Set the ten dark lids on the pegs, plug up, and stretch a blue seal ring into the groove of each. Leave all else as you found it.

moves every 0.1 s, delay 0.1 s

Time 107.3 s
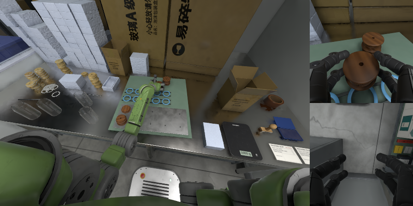C552 R625699236500600500505500600057t518463647i518537647m482537647r482463647e548640237 L508644409534547581592500461046t518531647i518469647m482466647r482534647e463628287

L531500460500511499500r500484496e499510476
L532499460500511499500m500517496r500483496e499507477
L532500460500511500500e499506478
L531499460500511500500m500518496r500482496e499505480
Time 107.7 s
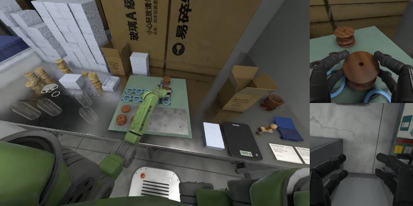C552 R625699236500600500505500600057t518463647i518537647m482537647r482463647e548640237 L522644393546547575585500448046t518531647i518469647m482466647r482534647e463632277

L531500460500511500500m500519496e498505481
L531499460500511499500r500481496e498504482
L531499460500511499500e499504484
L531500460500511499500m500520495r500480495
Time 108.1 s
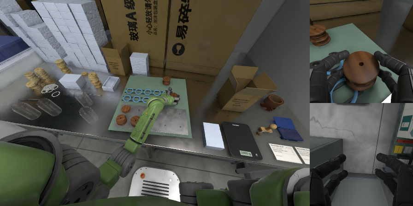C552 R625699236500600500505500600057t518463647i518537647m482537647r482463647e548640238 L535645376557547568577500436046t518531647i518469647m482466647r482534647e462634269

L531501459500511500500m500521495
L531499460500511500500r500479495
L529499463500510500500m500522495
L519499476500507500500
